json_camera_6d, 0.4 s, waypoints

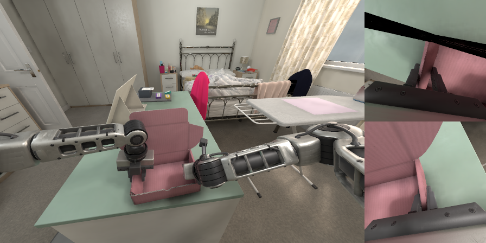R 46 189 502, -13 30 94, 98 -10 16, 9. L -167 210 455, -15 85 50, 97 3 24, 30. Base. Head -8 32. Camera 458, 0 -85 -53
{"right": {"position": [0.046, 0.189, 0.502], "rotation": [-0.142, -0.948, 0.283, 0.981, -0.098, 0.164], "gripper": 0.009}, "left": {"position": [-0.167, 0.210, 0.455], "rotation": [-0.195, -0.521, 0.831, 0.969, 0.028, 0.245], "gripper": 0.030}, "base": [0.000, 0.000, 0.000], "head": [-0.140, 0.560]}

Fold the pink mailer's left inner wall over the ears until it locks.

{"right": {"position": [0.047, 0.194, 0.507], "rotation": [-0.144, -0.955, 0.260, 0.982, -0.106, 0.156], "gripper": 0.000}, "left": {"position": [-0.170, 0.212, 0.456], "rotation": [-0.195, -0.519, 0.833, 0.972, 0.011, 0.234], "gripper": 0.029}, "base": [0.000, 0.000, 0.001], "head": [-0.140, 0.559]}
